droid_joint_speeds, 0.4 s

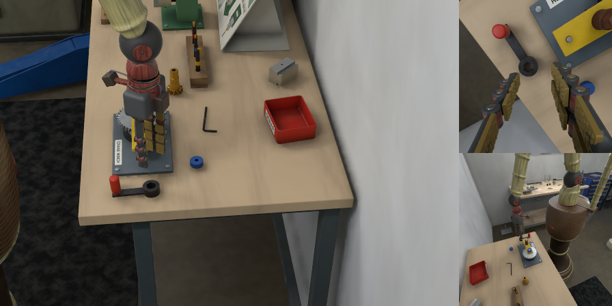R joints 16 18 38 105 1 19 33, 468 -122 107, 0 1 -100, 76 65 0, 44. Torso joints 409. Camera 69 -1293 1181, 34 67 -66, 90 -44 1

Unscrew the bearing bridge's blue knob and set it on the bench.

[-0.28, -0.15, -0.11, 0.05, 0.00, 0.20, 1.66, 0.67, 0.000]
